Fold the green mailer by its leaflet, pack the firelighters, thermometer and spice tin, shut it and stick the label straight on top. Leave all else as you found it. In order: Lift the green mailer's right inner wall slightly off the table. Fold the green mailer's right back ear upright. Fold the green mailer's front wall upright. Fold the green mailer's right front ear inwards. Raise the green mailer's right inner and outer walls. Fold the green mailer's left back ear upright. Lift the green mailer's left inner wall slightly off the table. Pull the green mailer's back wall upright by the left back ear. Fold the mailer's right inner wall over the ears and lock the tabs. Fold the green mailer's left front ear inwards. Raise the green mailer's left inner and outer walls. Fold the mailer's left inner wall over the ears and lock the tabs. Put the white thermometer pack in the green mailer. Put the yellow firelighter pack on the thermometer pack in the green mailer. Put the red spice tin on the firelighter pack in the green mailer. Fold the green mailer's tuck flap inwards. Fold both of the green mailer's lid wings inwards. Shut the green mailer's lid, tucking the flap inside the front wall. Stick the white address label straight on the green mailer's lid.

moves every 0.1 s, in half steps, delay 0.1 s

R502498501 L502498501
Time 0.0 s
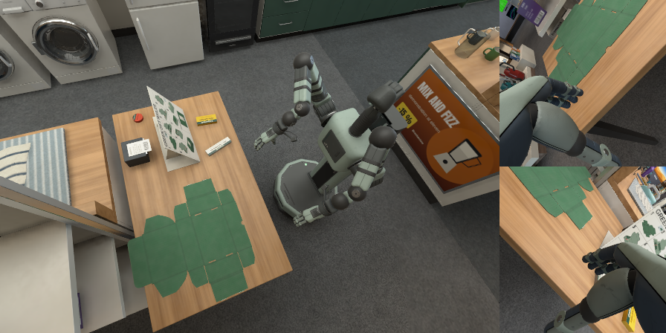C565 R544760396500600500408500461080t513490603i518589604m503590605r489590602e578688467 L586761306499600499592501538080t513510603i518411604m503411605r489410602e640675362

Rm500499500
Ri498500500m500484499r500491501
Ri496500500m500463488r500464495
Ri496500500m501453468r502447473
Ri497500500m502465463r502458456
Rm501485474r502482464
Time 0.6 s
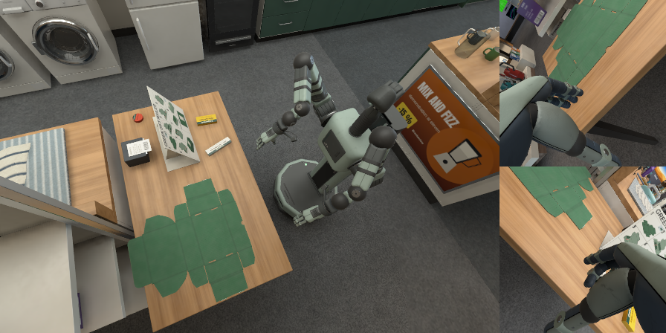C565 R544760396500600500408500461064t513490603i514589604m504544584r490542587e578688467 L586760306500600499592501538080t513510603i518411604m503411605r489410602e640675362

Rr501497482
Rm500499495r500499494
Rm500500496r500500495
R502496501 L502496501
R502488501e499488497 L502488501e497488497
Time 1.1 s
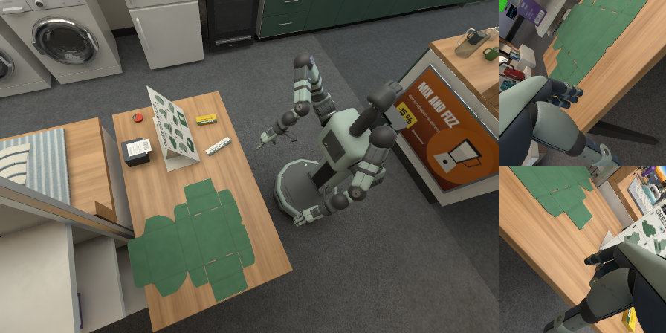C565 R544760396500600500408500461061t513489603i513589604m505537563r491534556e578687467 L586760306500600499592501538080t513510603i518411604m503411605r489410602e640675362

R503474499e499476497 L502476501e497474497
R503462499e497464497 L503462499e497462497
R502454501e500458500 L504454500e500458500
R502446501e504454501 L502444501e503456503
R502448501e502456501 L502448501e501458503
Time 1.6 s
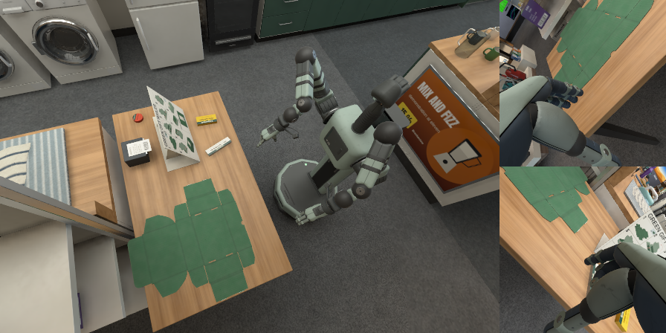C565 R544751396500600500408500461061t513489603i513589604m505537563r491534555e578680467 L586752306500600500592500538080t513510603i518411604m503411605r489410602e640668362

R504454501e498458499 L502456501e498458499
R502458501e498458499 L502458501e497458497
R502458501e499458497 L502458501e497458497
R503456499e499458497 L503456499e499458497
R503456499e498460499 L503456499e498458499
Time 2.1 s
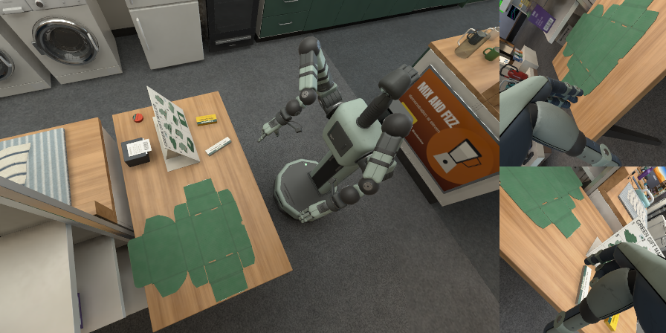C565 R544738396500600500408500461061t513489603i513589604m505537563r491534555e579666468 L586738306500600499592501538080t513510603i518411604m503411605r489410602e641654363

R502458501e496460499 L502458501e496460499
R502456501e498458499 L502456501e498458499
R502456501e498458499 L502458501e498458499
R502458501e499458497 L502458501e497458497
R504458501e498458499 L502458501e496458499
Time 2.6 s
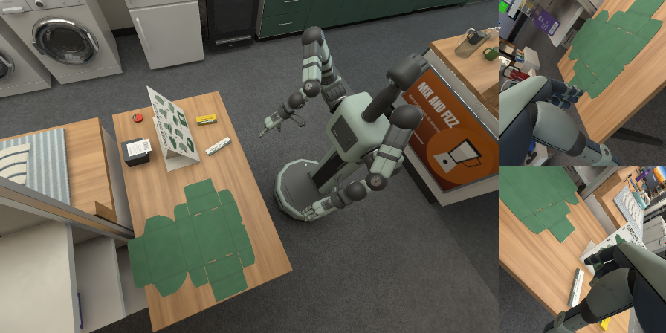C565 R544727396500600500408500461061t513489603i513589604m505537563r491534555e579655468 L586727306500600499592501538080t513510603i518411604m503411605r489410602e641643363

R504458501e498458499 L504458501e496458499
R503456499e498458499 L503456499e496456499
R503462499e497460497 L503462499e495458496
R502470501e493464495 L502470501e492462493
R502484501e494478498 L502484501e491476494
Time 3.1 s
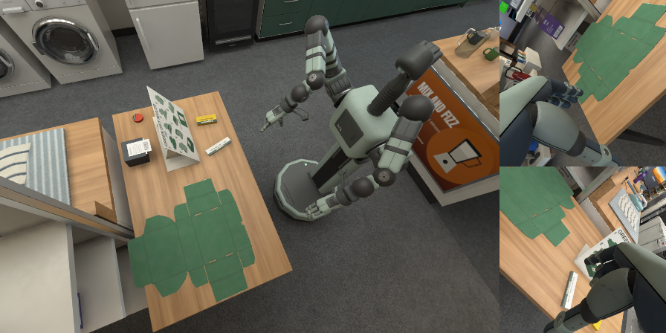C565 R544717396500600500408500461061t513489603i513589604m505537563r491534555e579646467 L586718306500600499592501538080t513510603i518411604m503411605r489410602e640634363

hold
hold
hold
hold
hold
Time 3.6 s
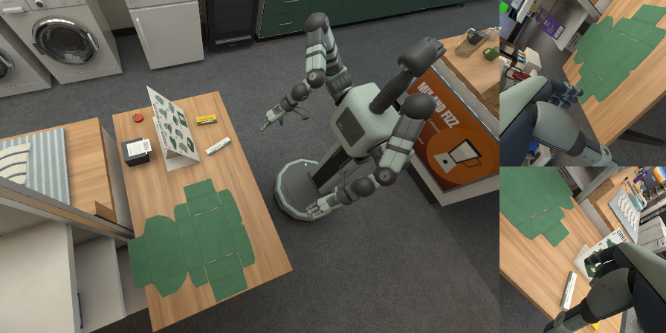C565 R544716396500600500408500461061t513489603i513589604m505537563r491534555e578644467 L586717306500600499592501538080t513510603i518411604m503411605r489410602e640631362

B502501500
B507503500
B514506500
B522509499
B529512499
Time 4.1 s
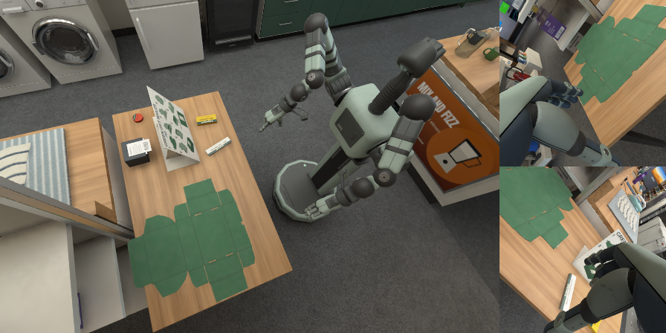C565 R541716393500600500408500461061t513489603i513589604m505537563r491534555e574644463 L582716303499600499592501538080t513510603i518411604m503411605r489410602e635631358

B536515499
B542517500
B547519499
B551521499
B554522499
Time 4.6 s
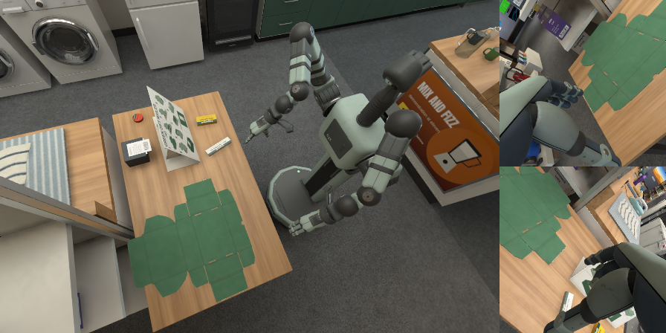C565 R522716375500600500408500462061t513489603i513589604m505537563r491534555e557644446 L564717285500600499593501538080t513510603i518411604m503411605r489410602e618631341

B557523499
B559524499
B559524499
B560524499
B558524499
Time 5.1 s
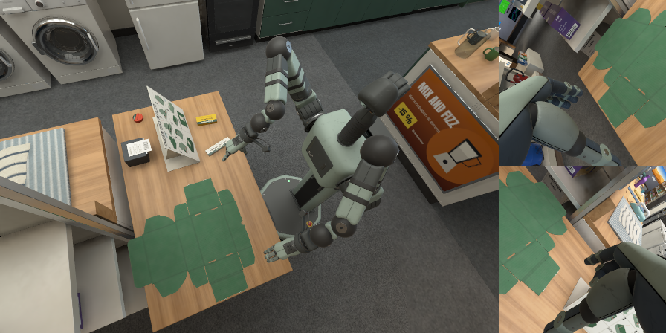C565 R498716352500600500408500462061t513489603i513589604m505537563r491534555e533644423 L540717262500600499593501537080t513510603i518411604m503411605r489410602e594631318

B555523499
L506498502 B552521499
B547519499
B542517499
B536515499
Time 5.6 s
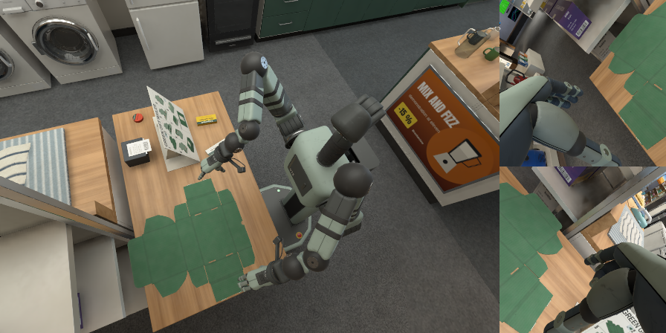C565 R479716334500600500407500462061t513489603i513589604m505537563r491534555e516643407 L520717244500600500593500537080t513510603i518411604m503411605r489410602e577630301

B529512499
B522510499
B515506500
B508503500
hold
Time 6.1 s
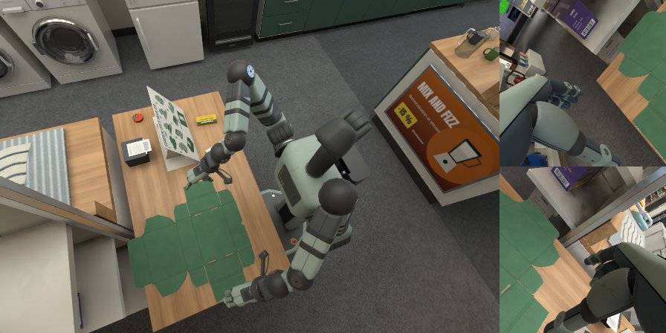C565 R470716325500600500407500462061t513489603i513589604m505537563r491534555e506643396 L511717234500600500593500537080t513510603i518411604m503411605r489410602e566630291

hold
hold
hold
hold
R494528510499488502500t500502501i500498501 L488522513500516500500
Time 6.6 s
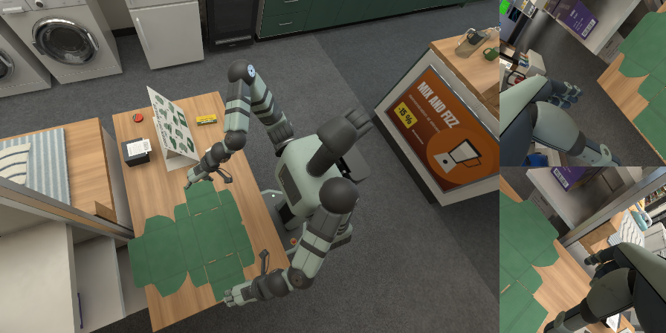C565 R470716325500600500407500462061t513489603i513589604m505537563r491534555e505644396 L511717235500600499593501537080t513510603i518411604m503411605r489410602e565631290

R489556528498474506500t500506501i500495501 L477544532500534500500
R483580543497464507500t500508501i500492500 L466562547500550500500
R481590548495460507500t500510496i500491495 L460568551499556502500
R481594548495458507500t500509494i500490490 L460574553499558502500
R481594548496458509500i500491487 L462576552499558502500
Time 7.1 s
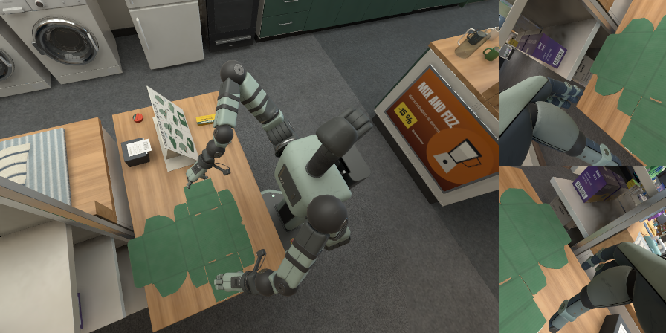C565 R465736335496600496423494436040t512503602i513575600m505537563r491534555e497662415 L501733246499600499600500495080t513510603i518411604m503411605r489410602e554634276

R481596546496458509500t501500495i500494492 L462574552499558502500
R481596546496456509500i500497495 L463574550499558502500
R481594548496456509500t499496490i500498498e518596557 L461574549499558502500
R481594548496456509500t499500488e518578542 L460574551499560502500
R481594546496456509500t499503493i500499500 L460574551499560502500
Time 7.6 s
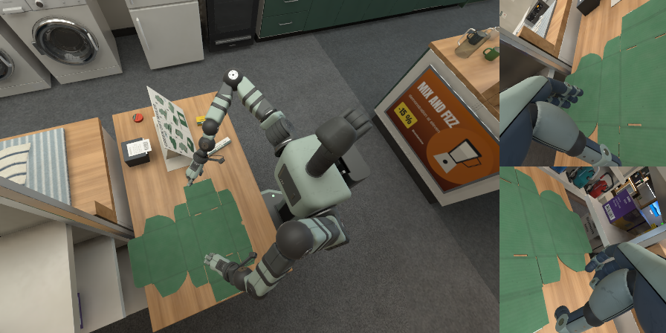C565 R459759345491599490450487414034t513505598i513568591m505537563r491534555e499684431 L491751258498600498586501449080t513510603i518411604m503411605r489410602e541645266

R480592544496458509500t500504495 L460576551498558499500
R483574536497466507500t500504497 L461576549500558500500
R490552526498474506500t500502500i500498500 L464572548499556502500
R497526514499486504500t500505500i501494499m501500498r500500498 L472558538499546502500
Rt500501499i500501500m501500500r500500501 L480540529499532502500
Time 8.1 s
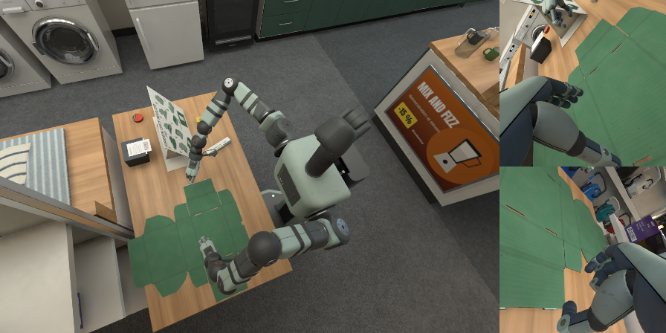C565 R454779355490598483479482404028t513511592i513566591m505537563r491534555e498694432 L480771271497600498548500412080t513510603i518411604m503411605r489410602e525666263

Ri500502500r500500501 L492520514500518500500
Rm500500501
L503498499
hold
hold
hold
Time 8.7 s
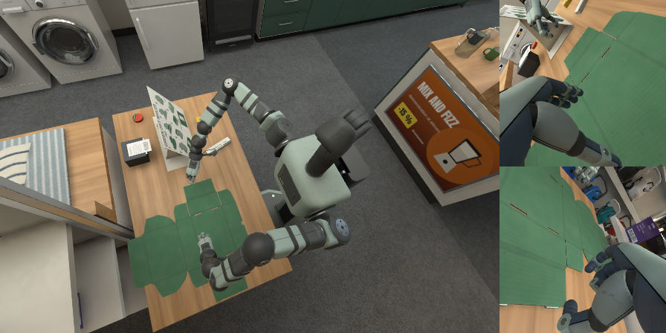C565 R454779355489598483480481404028t513511590i513567591m506537563r491534556e498694432 L478775274498600498538500407080t513510603i518411604m503411605r489410602e522674263

R505498498
R505496498 L503498497
hold
hold
hold
R503520499 L504520500
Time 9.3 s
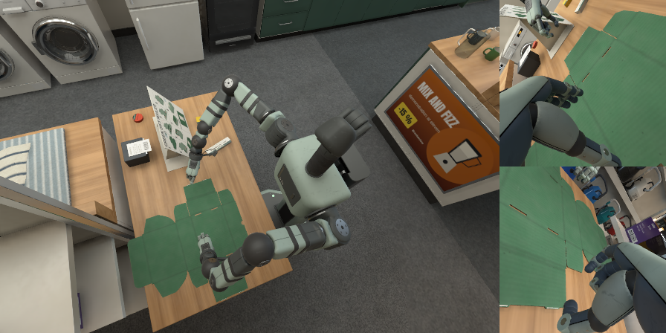C565 R454778355489598483479481404028t513511590i513567591m505537563r491534556e498694432 L478775274497600498538500408080t513510603i518411604m503411605r489410602e522674263

R505544498 L504544500
R505564498502500501500 L505564498
R503568497 L503570497499500502500
R505560498 L505562498
R505542498 L504542500
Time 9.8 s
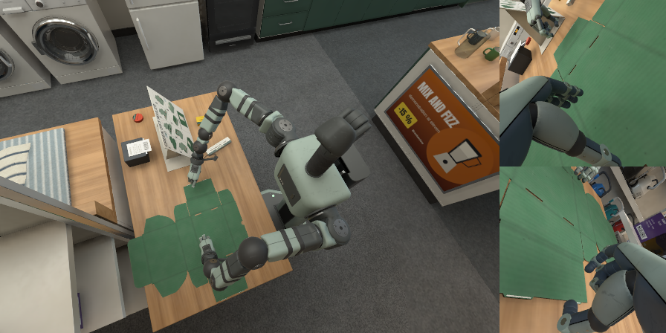C565 R455792354489598484479482404028t513511590i513567591m505537563r491534556e493698427 L478788273497600498538499408080t513510603i518411604m503411605r489410602e519683261

R504520500 L504520500
hold
R503498499
hold
L503502499
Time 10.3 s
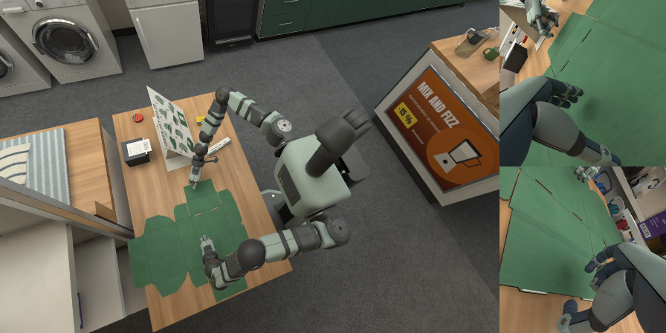C565 R455796354489598484479482404028t513511590i513567591m505537563r491534556e491701424 L478792273497600498538499408080t513510603i518411604m503411605r489410602e518688260

L503522499
L503540499
L503532499
L503512499
hold
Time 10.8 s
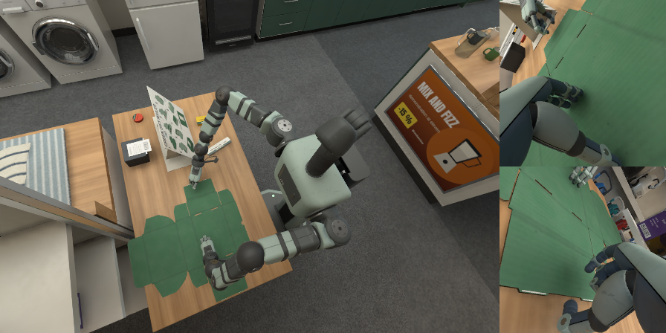C565 R455796354489598484479482404028t513511590i513567591m505537563r491534556e491701424 L478797273496600499538501407080t513510603i518411604m504411604r489410602e518692259

hold
L503510499
R500504500 L503514499
R500508500 L504518500m499499502
R500512500 L505522498497500497500m498498502
R498512499 L505524498
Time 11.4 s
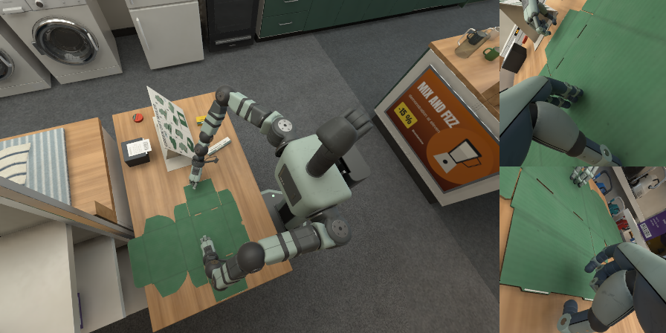C565 R455797354489598484479482404028t513511590i513567591m505537563r491534556e491702424 L478797274495600500538502407080t513511603i518411604m504411604r489410602e518693258

R498512499 L505526498495500496500
R496510499
R496510499 Lt500498501m498497502
R500500500
R500500500 Lm498497502
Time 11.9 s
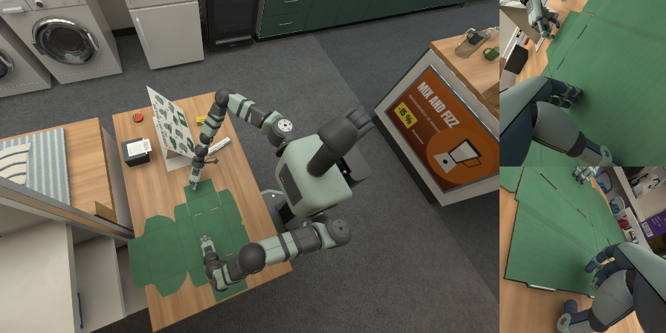C565 R455800354489598483479481404028t513512590i513567591m505537563r491534556e490703422 L478797274494600501537503407080t513512603i518411604m504412605r489410602e518694258

hold
Lm497496502
Lt500497501
hold
L504528500m497496501
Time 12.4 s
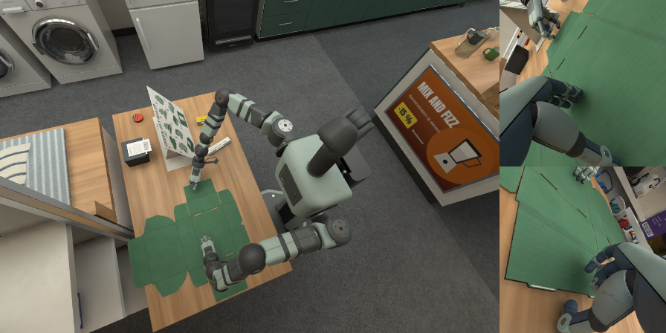C565 R455800354489598484479482404027t513512590i513567591m506537563r491534556e490703422 L478797274494600501537504407080t513511603i518411604m504411606r489410602e518694258

R500500496 Lm497495501
R501500492
R503500488
R503500488 Lm496495501
R503500488
R503502488 Lm496494500
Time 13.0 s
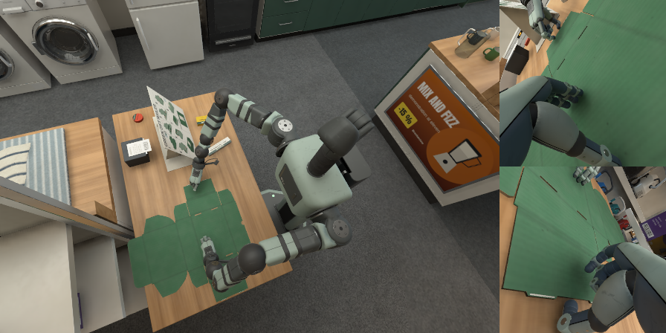C565 R456799352489598484479482404027t513512590i513567591m505537563r491534556e489703421 L478797274494600502537504407080t512511603i518411604m504411606r489410602e518694257

R503502486 Lt501497501
R498500499 L503528499
hold
R497502501
hold
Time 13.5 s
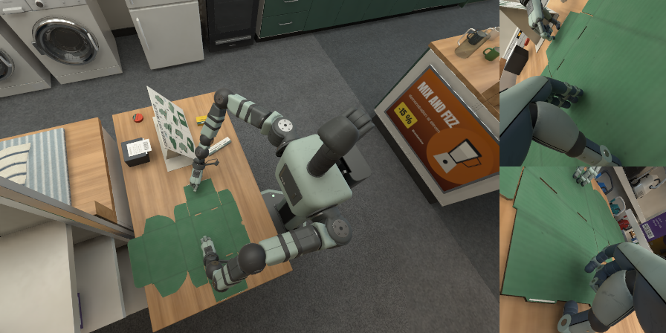C565 R456799352489598484479482404028t513511590i513567591m506537563r491534556e489703421 L478797273494600501537504407080t512511603i518411604m503411605r489410602e518694257

Lt501497501m496494500
hold
Rt501500500
R500502496
R500502494 Lm496494501
R501492492 Lt501497501
R501482492t501501500
R502470490 Lm496493501
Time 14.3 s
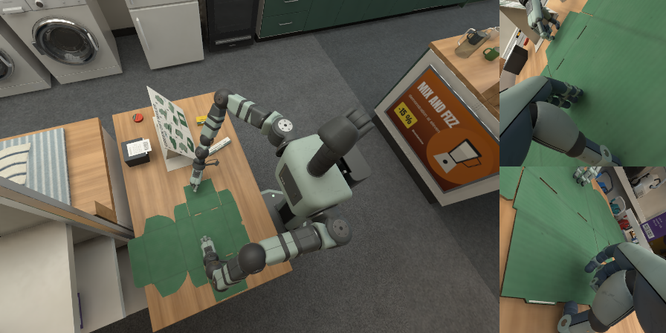C565 R456799351489598484479482404028t512511591i513567591m505537563r491534556e489703421 L478797273494600501537503407080t513511603i518411604m503411605r489410602e518694258

R503464486t502502500
R506460481
R506460474t504503499
R508462469 Lm496492500
R510466465
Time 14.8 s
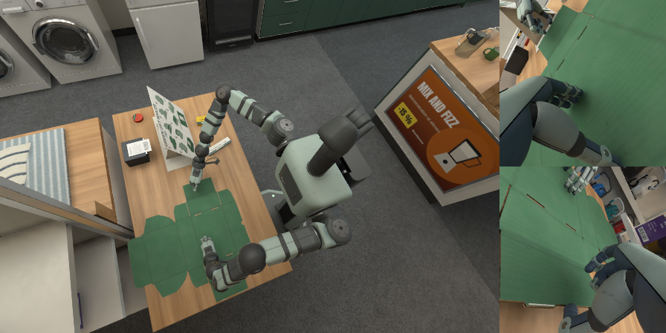C565 R457790349489598484479482404030t511509592i513567591m506537563r491534556e491698423 L478797274494600501537504407080t513511603i518411604m503411606r489410602e518695257

R511470461t505504498
R510476463t505505498 Lm496491499
R507488473
Rt504503499 Lt502496501
R500506494 Lm498495500
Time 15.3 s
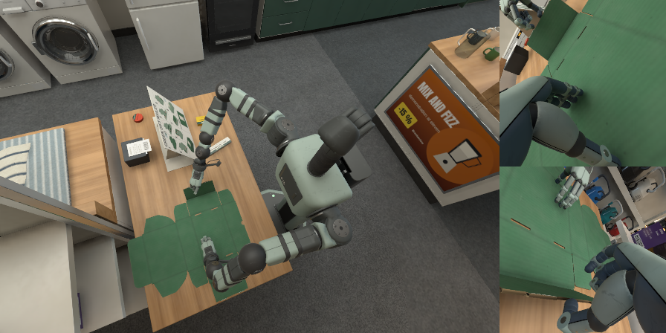C565 R460782343489598484480482404026t514513590i513567591m505537563r491534556e490694423 L478797273494600501537503407080t512511603i518411604m502408605r489410602e518695257

Rt501500500 Lm499498500
R499506493t500499500 L504526500m500502501
R484492487 L505528498t501494502m501504502
R463476479499500502500t499498500 Lt501493502m501507502
R444480462497498507500t498498501 Lt501492503m502509503
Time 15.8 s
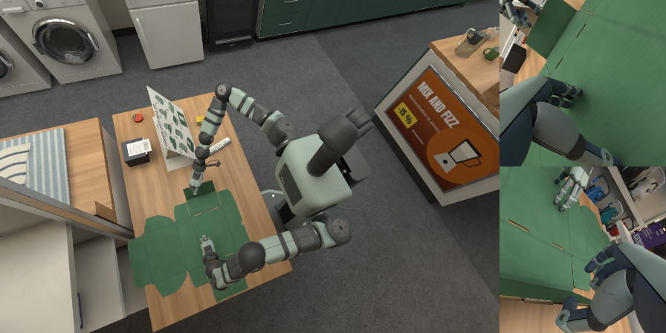C565 R459782342489598484480482404025t516514590i513567591m505537563r491534556e490693422 L478798274494600500537502407080t513513602i518411604m501401603r489410602e518695258

R437496447496494511500e468508451 Lt501491503m502511503
R436512440497492512500e462522438 Lt501490503m502512504
R435518442497490514500 Lt500489503m503514504
R440534450497490514500 Lm503515504
R447552461497492514500 Lt500488503m503517503
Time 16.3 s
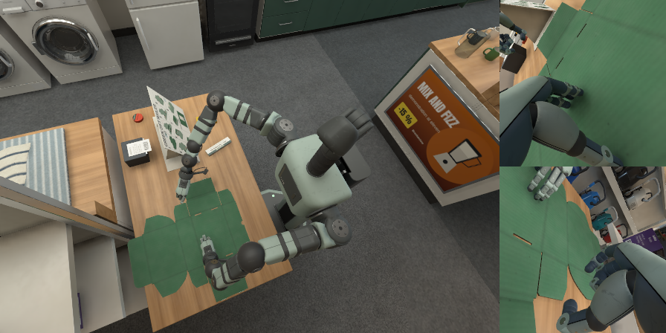C565 R443781329482596480487478403027t514512591i513567591m505537563r491534556e482696408 L478798274495600500537502407080t514513603i518411604m501402603r489410602e518694258

R463568474498494510500 Lm503519503
R479576487 Lt499486503i498499499m503520503
R493554495 Lt499485504m503521503
R499522497499500502500 Lt499484504i498498499m503521503
Lt499483505m503521504
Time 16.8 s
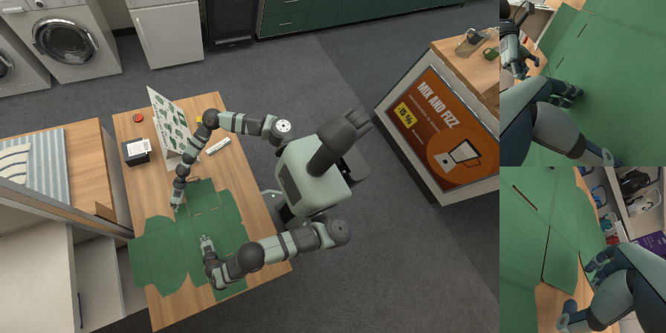C565 R434797323477595478493475403027t513512591i513567591m505537563r491534556e478709396 L477798274494600500538502407080t514514602i518411604m502405603r489410602e518694259

Lt498482504m503521504
Lt498482504i500501501
Li501501501
R496502499
Lt497483503
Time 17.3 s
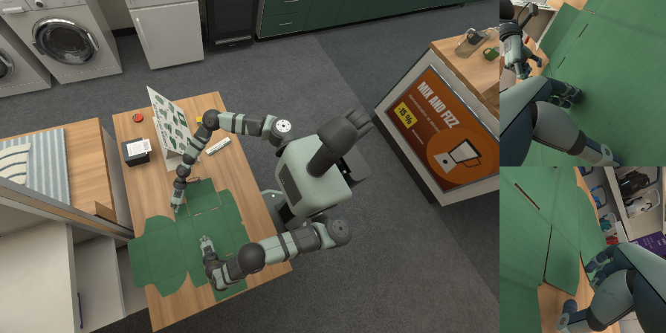C565 R434797323476594477493475403027t513512591i513567591m505537563r491534556e478709396 L477797274494600501538503408080t514510603i517411604m504414605r489410602e518694258

R496502499 Lm501513503
L510530497m501512504
Lt497484503m501511504
L510530497m500510504
Lm500508503
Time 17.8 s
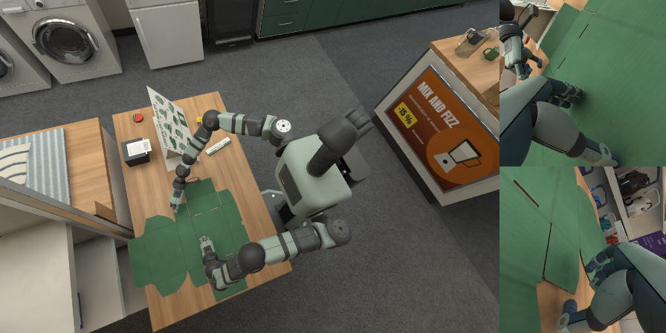C565 R434797323476594477493475403027t513512591i513567591m505537563r491534556e478710396 L477797274494600501538503408080t513507604i517411604m504415606r489410602e518694258

Lt498488502m500507503
L510530497t498489502m500506502
R500504500 Lt498490502m500505502
R500508500 Lt499491502
R500512500 Lt499492501m501504502
R501512498 Lt499493501m501503502
R503512499 Lt499494501m501502502
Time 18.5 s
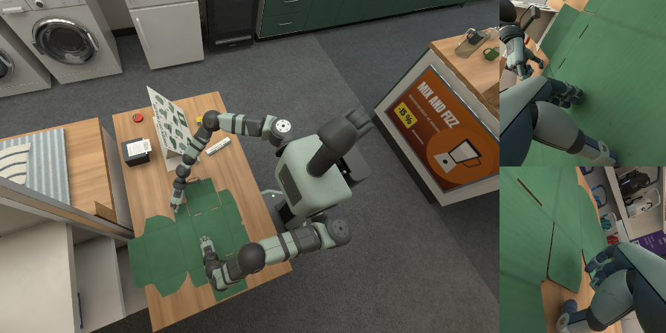C565 R434799323476594477493475403027t513512591i513567591m505537563r491534556e478711395 L478797274494600501538503407080t512506604i517411604m504415606r489410602e518694258

R500500500 Lt500494501m500501501
Rt499500500 Lt500495501m500500501
Rt500499500 Lt500496501m500499501
R499502497 Lm500498502
Lt500496501m500497502
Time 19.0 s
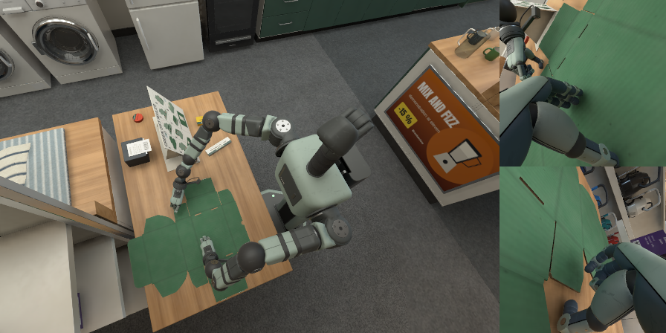C565 R434799323476594477493475403028t513511591i513567591m505537563r491534556e478711395 L477797274494600500538502407080t512507604i517411604m504415605r489410602e518694258

Lt501497500m500496501
Lt501498500m500495501
R501502498
R503502493 Lt501499500m500494501
R504500489 Lm500493501
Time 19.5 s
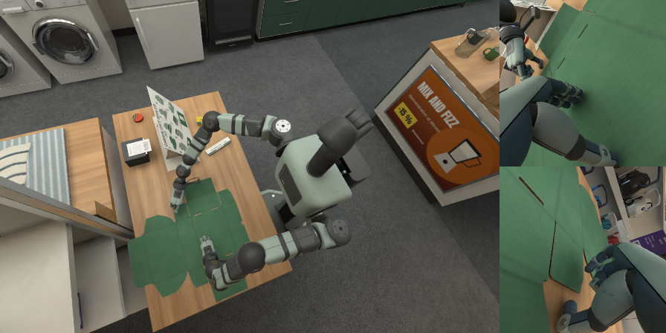C565 R434799323476594477493475403028t513511591i513567591m505537563r491534556e478711395 L478797274494600500538502407080t512506604i517411604m504414606r489410602e518694258

R505500487t500501500
R503500488 Lt501500499m500492500
R503500488 Lt502500499m500491500
R503500488 Lt502500500m500491500
R503502488 Lt502499501m499490500
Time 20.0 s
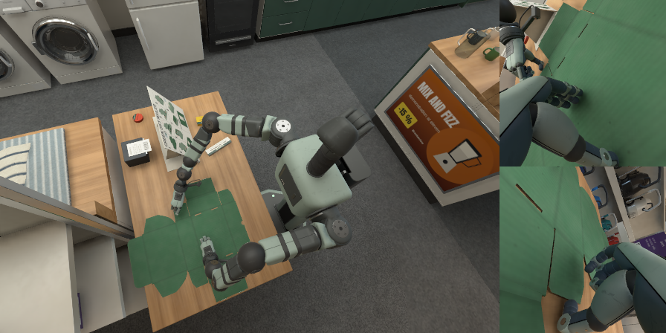C565 R435799320476594477493475403027t513512591i513567591m505537563r491534556e478711394 L478797273494600500538502407080t512506603i517411604m504413606r489410602e518694258

R503502488
R500500500 Lm499489499
R497500501 Lt503499500
R497502501 Lm499488499
hold
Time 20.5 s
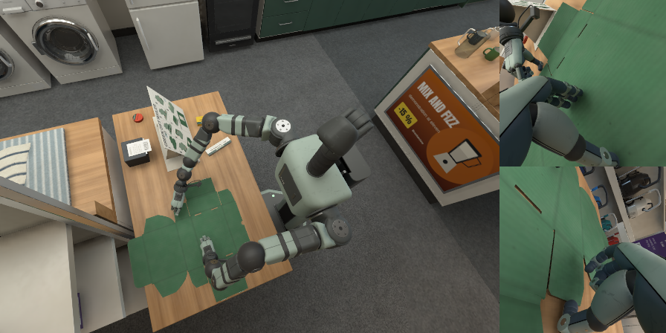C565 R435799320476594477493475403027t513512591i513567591m505537563r491534556e478710393 L477797274494600499538502407080t512507603i517411604m504408605r489410602e518694259

Lm499494499
hold
Rt501499500 Lm500501500
R501502496 Lm500502501
R501500492 Lt504498501m500504501
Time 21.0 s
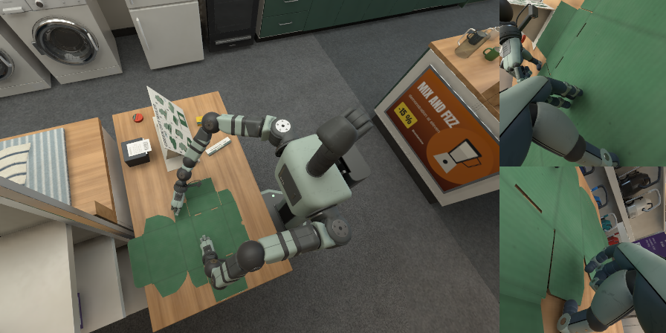C565 R435799320476594477493475403027t513512591i513567591m505537563r491534556e478710393 L477797274495600498537500407080t512507603i517411604m503403604r489410602e518693259

R504492491 Lm500505502
R504482491 Lt504498501m500506502
R504470489 L510528496i501500500m500507502
R505466487t501502499 Lm500508502
R506464481t501502499 Lm500508503
